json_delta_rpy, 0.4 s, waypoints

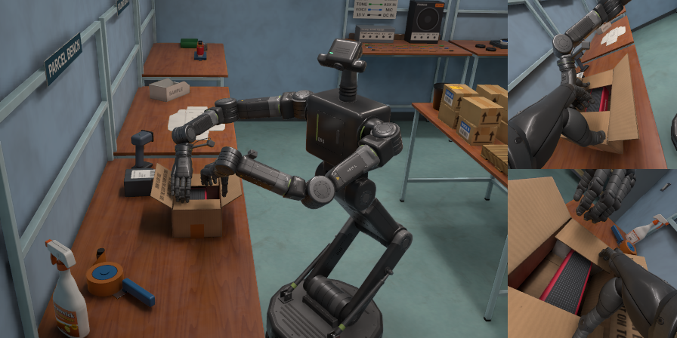R 566 -219 109, 1 2 -100, 52 85 3, 96, tips 16 -37 105, 21 130 107, 4 131 108, -13 131 104, -30 124 85. L 517 -73 187, -15 -19 -97, 2 98 -20, 60, tips 15 -9 124, 21 -85 125, 4 -85 125, -12 -85 122, -27 -84 111. Base. Camera 1333 1306 1012, -52 -74 -42, -83 56 3

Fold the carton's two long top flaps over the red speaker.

{"right": {"position": {"x": -0.4, "y": -0.3, "z": -6.4}, "rotation": {"roll": -0.4, "pitch": 0.6, "yaw": 0.4}, "thumb": {"thumb_x": -5.0, "thumb_y": 4.1, "thumb_z": 3.2}, "index": {"index_x": 0.3, "index_y": 0.5, "index_z": -0.5}, "middle": {"middle_x": -1.1, "middle_y": -1.1, "middle_z": 2.2}, "ring": {"ring_x": 0.1, "ring_y": -0.6, "ring_z": 0.5}, "little": {"little_x": -0.2, "little_y": 0.9, "little_z": -1.4}}, "left": {"position": {"x": -75.7, "y": 30.3, "z": -14.1}, "rotation": {"roll": -6.9, "pitch": -4.4, "yaw": 13.1}, "thumb": {"thumb_x": 0.2, "thumb_y": 0.0, "thumb_z": 0.0}, "index": {"index_x": -0.1, "index_y": 0.0, "index_z": 0.0}, "middle": {"middle_x": 0.0, "middle_y": -0.5, "middle_z": 0.0}, "ring": {"ring_x": -0.1, "ring_y": -0.2, "ring_z": 0.0}, "little": {"little_x": -0.8, "little_y": -3.2, "little_z": -1.6}}, "base": {"forward": 0.0, "left": 0.1, "turn_left": 0.0}}
